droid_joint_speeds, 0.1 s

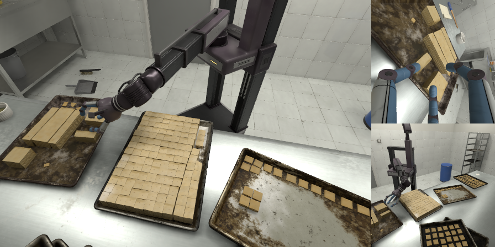R joints -30 145 145 -52 -74 138, 832 244 112, 62 -51 -59, -32 -86 40, 60, tips 0 -38 147, 33 19 147, -33 19 147. Torso joints 598. Camera 834 872 647, -39 -57 -72, -84 55 2

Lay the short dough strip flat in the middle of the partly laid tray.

[0.00, -0.001, -0.001, -0.03, 0.00, 0.02, 0.58, 0.000, 0.000, 0.000, 0.000, 0.000, 0.000, 0.000, 0.000, 0.000, -0.040]
